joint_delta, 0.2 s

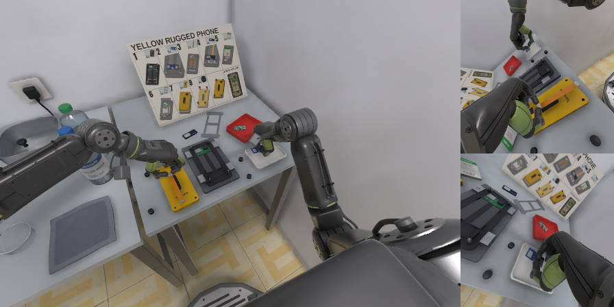R joints 14 18 8 119 19 -96 1, 466 -300 38, 2 -1 -100, 100 1 2, 0, tips 18 35 107, 19 53 108, 7 44 63, -10 42 57, -22 41 51. L joints 73 27 -81 88 92 -57 -29, 480 -4 47, 0 0 -100, -11 99 0, 2, tips 18 -34 106, 19 -57 108, 7 -45 64, -10 -42 56, -22 -42 51. Torso joints 361. Base. Head -23 49. Camera 94 -32 537, 60 -26 -76, -39 -92 0

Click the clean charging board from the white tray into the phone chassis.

R505462432538440471547500t501506497i501495497m500500499r500501499l500501499 L500500500500500500500498t500497499i501504498m500500500r500500500l501501500 B500500500
